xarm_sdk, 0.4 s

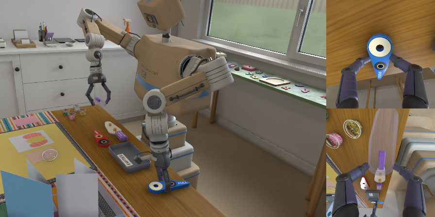R 302 -159 83, 0 27 -96, -100 1 0, 55, tips 0 -35 146, 0 36 146. L 335 473 17, -17 4 -98, -26 -96 0, 41, tips 0 28 146, 0 -29 146. Base. Camera 825 1103 620, -55 -75 -38, -82 56 8
right.set_servo_cartesian([301.8, -158.9, 82.5, 179.9, 15.9, -90.5])
right.set_gripper_position(368)
right.move_thumb(0.0, -35.0, 145.5)
right.move_index(0.0, 36.2, 146.1)
left.set_servo_cartesian([335.3, 473.3, 16.7, 179.9, 10.0, -15.3])
left.set_gripper_position(278)
left.move_thumb(0.0, 28.5, 145.6)
left.move_index(0.0, -29.4, 146.1)
base.move(0.0, 0.0, 0.0)

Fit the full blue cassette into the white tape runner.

right.set_servo_cartesian([301.8, -159.0, 82.6, 179.9, 15.9, -90.5])
right.set_gripper_position(268)
right.move_thumb(0.0, -1.0, 133.8)
right.move_index(0.0, -12.1, 126.1)
left.set_servo_cartesian([334.6, 469.2, 41.5, 179.9, 10.1, -14.9])
left.set_gripper_position(177)
left.move_thumb(0.0, 10.5, 140.6)
left.move_index(0.0, -2.4, 138.1)
